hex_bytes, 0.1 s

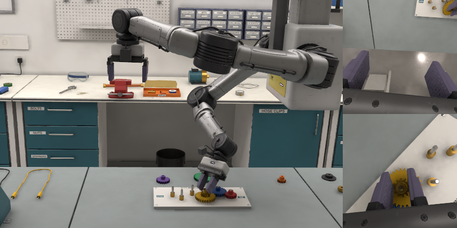R 137 685 1399, -42 70 -58, -81 0 59, 26. L -129 280 1334, 0 100 0, 100 0 -7, 94. Camera 746, 1 29 96, 100 -2 0

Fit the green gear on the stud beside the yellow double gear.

8288147A97EE8008169D9800800800800800800000
